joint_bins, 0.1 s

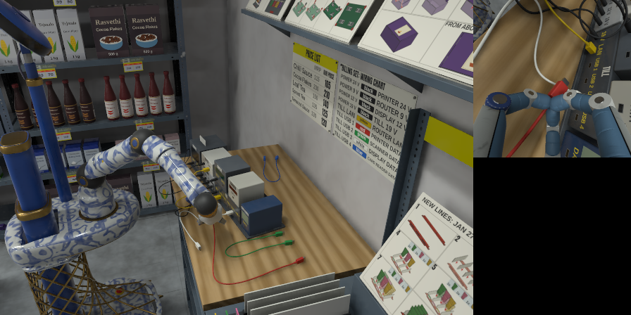R joints 43 50 -22 75 51 91 -80, 455 -317 910, 32 61 -72, 93 -7 35, 0, tips 0 -10 133, 5 2 131, -7 5 134. Torso joints 477. Base. Camera 46 -1435 1790, 37 81 -46, 90 -43 -2

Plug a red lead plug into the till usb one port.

124 117 127 145 134 116 133 0 128 128 128 128 128 128 128 128 128 128 128 128 128
